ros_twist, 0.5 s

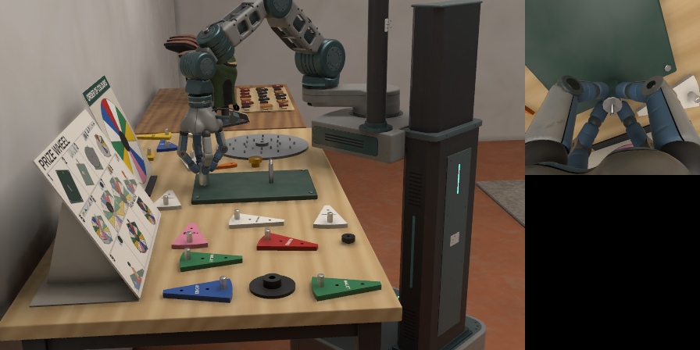R 202 551 67, 0 1 -100, 40 91 1, 20, tips 0 -20 157, 19 0 157, 0 19 157, -20 0 157. Base. Camera -1088 1562 552, 69 -66 -30, -69 -72 -3

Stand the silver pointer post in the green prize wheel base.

twist: {linear: {x: 0.001, y: 0.000, z: 0.000}, angular: {x: 0.00, y: 0.01, z: -2.14}}
gripper: {position: 0.005}
thumb: {thumb_x: 0.000, thumb_y: 0.000, thumb_z: 0.000}
index: {index_x: 0.000, index_y: 0.000, index_z: 0.000}
middle: {middle_x: 0.000, middle_y: 0.000, middle_z: 0.000}
ring: {ring_x: 0.000, ring_y: 0.000, ring_z: 0.000}
cmd_vel: {linear: {x: 0.000, y: 0.000}, angular: {z: 0.000}}
